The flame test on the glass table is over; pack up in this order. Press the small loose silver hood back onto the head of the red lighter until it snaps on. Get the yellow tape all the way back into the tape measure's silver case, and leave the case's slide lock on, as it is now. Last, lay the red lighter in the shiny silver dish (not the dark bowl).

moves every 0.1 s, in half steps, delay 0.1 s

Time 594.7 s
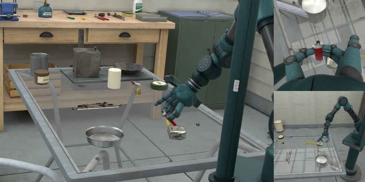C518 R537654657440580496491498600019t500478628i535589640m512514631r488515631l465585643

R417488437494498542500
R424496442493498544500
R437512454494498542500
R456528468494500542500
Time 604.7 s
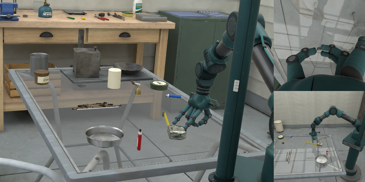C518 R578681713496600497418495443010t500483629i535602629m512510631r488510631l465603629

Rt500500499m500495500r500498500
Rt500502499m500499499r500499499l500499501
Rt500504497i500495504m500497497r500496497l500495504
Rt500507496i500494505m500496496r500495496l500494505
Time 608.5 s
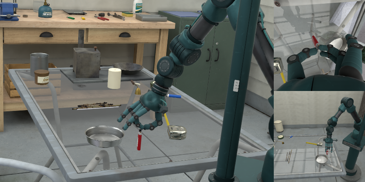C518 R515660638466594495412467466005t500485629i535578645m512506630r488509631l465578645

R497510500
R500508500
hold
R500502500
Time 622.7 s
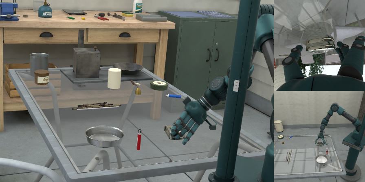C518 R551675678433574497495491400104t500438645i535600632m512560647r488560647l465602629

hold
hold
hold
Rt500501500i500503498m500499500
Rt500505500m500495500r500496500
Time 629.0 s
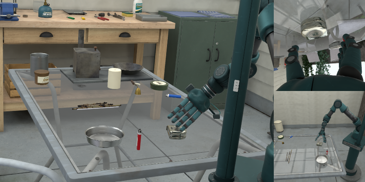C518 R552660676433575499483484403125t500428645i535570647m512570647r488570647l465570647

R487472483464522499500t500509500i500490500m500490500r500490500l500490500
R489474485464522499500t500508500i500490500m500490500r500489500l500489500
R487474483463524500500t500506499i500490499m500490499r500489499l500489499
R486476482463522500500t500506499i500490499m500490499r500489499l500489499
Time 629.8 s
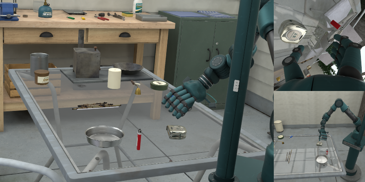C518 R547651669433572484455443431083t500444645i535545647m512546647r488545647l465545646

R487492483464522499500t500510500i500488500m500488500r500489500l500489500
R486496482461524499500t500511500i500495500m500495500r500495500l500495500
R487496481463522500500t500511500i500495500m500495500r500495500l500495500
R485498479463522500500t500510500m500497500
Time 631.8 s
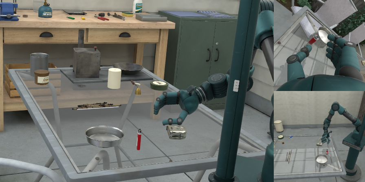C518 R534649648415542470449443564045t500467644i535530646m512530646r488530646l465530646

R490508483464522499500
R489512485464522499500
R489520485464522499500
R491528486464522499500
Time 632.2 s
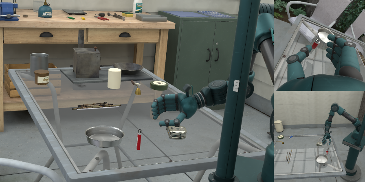C518 R531650645411537473459461583045t500467644i535530646m512530646r488530646l465530646

R493536490464524499500
R495542494464524499500
R497544498464522499500
R497542498466520500500
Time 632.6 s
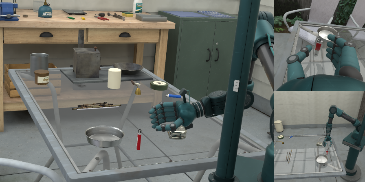C518 R530657643407532479473484595045t500467644i535530646m512530646r488530646l465530646

R498528499478514499500
R498514499490508500500
hold
R500500500500500500500
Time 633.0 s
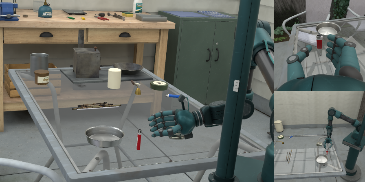C518 R529662643406529484483500599045t500467644i535530646m512530646r488530646l465530646

hold
hold
R480512497
R460524493500502500500
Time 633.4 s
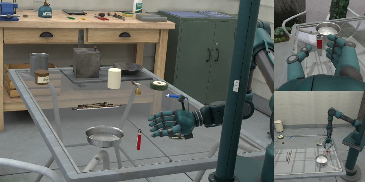C518 R529663643406529484483500599045t500467644i535530646m512530646r488530646l465530646

R445530490
R450526491500504500500
R455518494
R464512496
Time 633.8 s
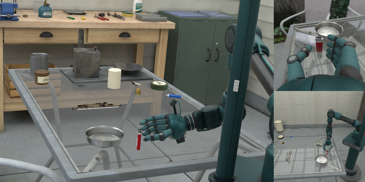C518 R521667641406529485484500599044t500467644i535530646m512530646r488530646l465530646

R478506496
hold
hold
hold
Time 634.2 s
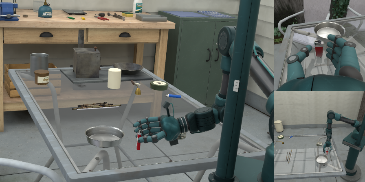C518 R516669641406529485485500599044t500467644i535530646m512530646r488530646l465530646

Rt500503500i500497500m500497500r500497500l500497500
Rt500504500i500495500m500495500r500495500l500495500
Rt500504500
Rt500504500i500495500m500495500r500495500l500495500
Rt500504500i500496500m500495500r500495500l500496500
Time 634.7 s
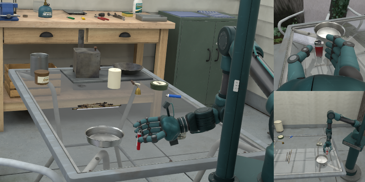C518 R516669641405529485485500599037t500470644i535526646m512526646r488526646l465526646

Rt500504500i500496500r500495500l500496500
Rt500504500i500496500m500495500r500495500l500496500
Rt500504500i500496500m500495500r500495500l500496500
Rt500504500i500496500r500495500l500496500
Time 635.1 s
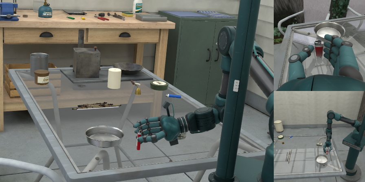C518 R516669641406529485485500599028t500474644i535521646m512521646r488520646l465521646

Rt500504500i500496500m500495500r500495500l500496500
Rt500504500i500496500m500495500r500495500l500496500
Rt500499500i500496500r500501500l500496500
Ri500496500m500501500r500501500l500496500
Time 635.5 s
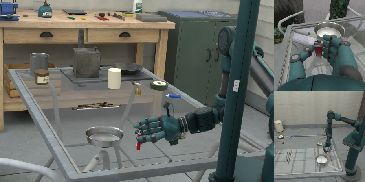C518 R516669641406529485485500599021t500477644i535517646m512516647r488516647l465517646

Ri500496500m500501500l500496500
Ri500496500l500496500
Ri500496500l500496500
Ri500496500l500495500
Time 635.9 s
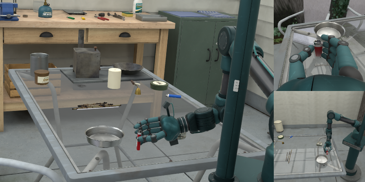C518 R516669641406529485485500599024t500475644i535512646m512517647r488517647l465513647

Ri500495500l500495500
Rl500495500
Ri500495500l500501500
Rt500502500i500500499m500499500r500498500l500499500
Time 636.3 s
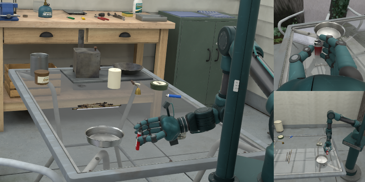C518 R516669641406529485485500599024t500475644i535507646m512517647r488517647l465508647

Rt500505499i500500499m500497499r500497499l500499499
Rt500508498i500499499m500496499r500496499l500496499
Rt500508498
Rt500508498m500495499r500497499l500496499
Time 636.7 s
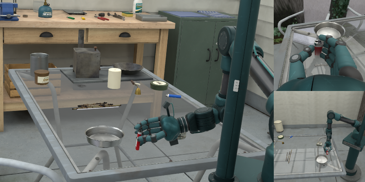C518 R516669641406529485485500599021t500477644i535506646m512516647r488515646l465508647

Rr500497499
Ri500498500r500496499l500496498
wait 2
R493476500500500493500
R484450501502500484500
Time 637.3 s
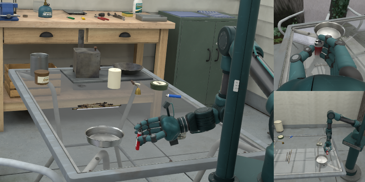C518 R516669641406529485485500599020t500477644i535505646m512516647r488515646l465508647

R472422502503500475500
R465418504505500469500
R460434503505498462500
R464462506506500458500
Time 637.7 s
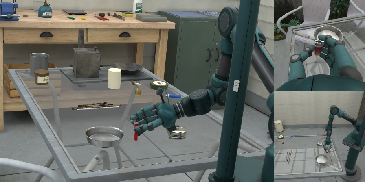C518 R511657641411543486484500599020t500477644i535505646m512516647r488515646l465508646

R465482504507500456500
R462488505507500456500
R460492503507500456500
R458492504507500456500
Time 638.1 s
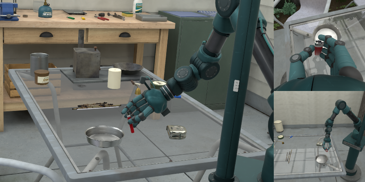C518 R504652642426566488484500599020t500477644i535505646m512516647r488515646l465508646

R458492504507500456500
R458492504507500456500
R459494505507500456500
R459494505509500457500
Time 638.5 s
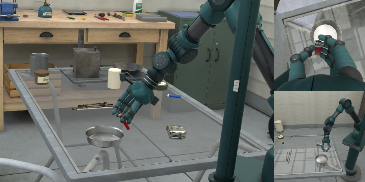C518 R497651643448585491484501599020t500477644i535505646m512516647r488515646l465508646

R460496503509500457500
R459498502507500456500
R463502503506500458500
R463510503506500458500
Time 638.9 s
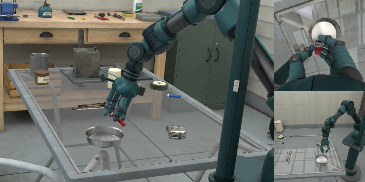C518 R490650643474597496484500599020t500477644i535505646m512516647r488515646l465507646

R462532502507500460500
R459556502508500466500
R466564502506500475500
R477556501503500482500
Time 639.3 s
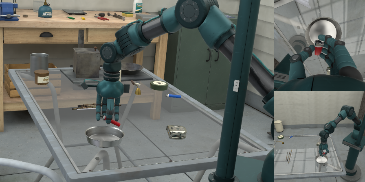C518 R483656644500600500484500599020t500477644i535505646m512516647r488515646l465507646

R487534501
R494516501501500496500
hold
R500500500
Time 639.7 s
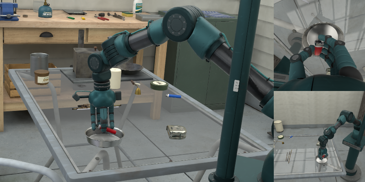C518 R480663644508600501485501599020t500477644i535505646m512516647r488515646l465507646

hold
hold
Ri500498499m500494498r500497499l500497499
R502508501
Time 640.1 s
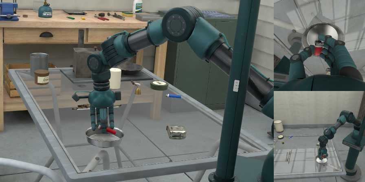C518 R480663644509600501484500599020t500477644i535505646m512516647r488515646l465507646

R502524501
R502536504
R500538503
R500530503
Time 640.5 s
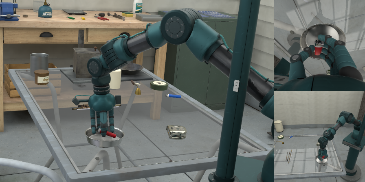C518 R480668645509600501484500599020t500477644i535504646m512516647r488515646l465508646

R502524501
R500516503
hold
Rt500504499i500499500m500497499r500499500l500498500
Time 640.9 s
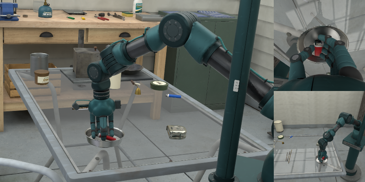C518 R480672645509600501484500599020t500477644i535504646m512516647r488514646l465508646

Rt500501500i500499500m500499500r500501500l500501500
Rt500499500i500500499m500501500
Ri500501499r500501500
Rt500499500m500501500r500501500l500502500
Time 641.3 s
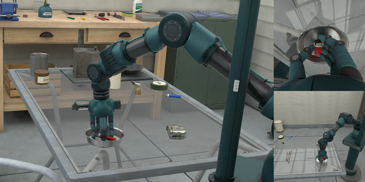C518 R480672645509600501485500599022t500476644i535505646m512517647r488515646l465508646

Rt500499500i500502500m500502500r500502500l500503500
Rt500495500i500506501m500505500r500505500l500507501
Rt500491500i500514501m500508500r500509500l500514501
Rt500493500i500516501l500516500
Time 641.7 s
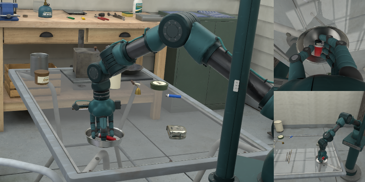C518 R480672645509600501484500599027t500474644i535509646m512520647r488519647l465512646

Rt500496500i500514500r500505500l500511500
Rt500499500
Rt500502500i500504500m500500499
Rt500503500
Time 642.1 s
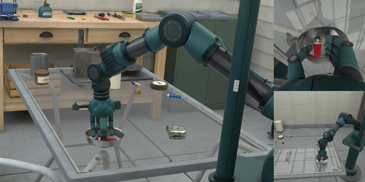C518 R480672645509600501484500599038t500469644i535524646m512525647r488525647l465525647

hold
Rt500503500
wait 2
R500476500503500502500
R501450498504500505500
R509422494507498510500
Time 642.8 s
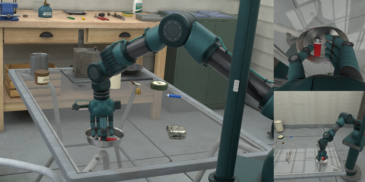C518 R480671645509600501484500599034t500472644i535525646m512525646r488525647l465525647

R518416489509500514500t500498500i500502500m500502500r500502500l500502500
R530422480514500522500t500495500i500506500m500506500r500505500l500505500
R540440472517500527500t500491500i500509500m500509500r500509500l500509500
R551450468521500533500t500489500i500511500m500511500r500511500l500511500
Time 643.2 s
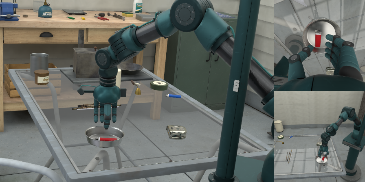C518 R483656643499600508485492598037t500472644i535526646m512526646r488527647l465527647

R554454463522500534500t500487500i500512500m500512500r500512500l500512500
R557456462522500534500t500487500i500512500m500512500r500512500l500512500
R554458463522500531500t500486500i500512500m500512500r500512500l500512500
R553460464520500530500
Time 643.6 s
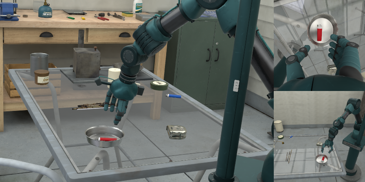C518 R493647637477595522488475596061t500460645i535539647m512539646r488539647l465540647

R546464467519500529500
R531476478511500518500
hold
hold
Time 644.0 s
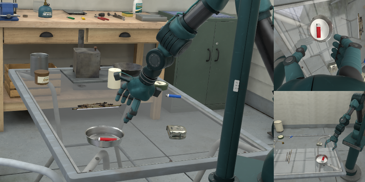C518 R501640631460586533494462592078t500451645i535547647m512547646r488547647l465547647

R500500500500500500500
hold
hold
hold
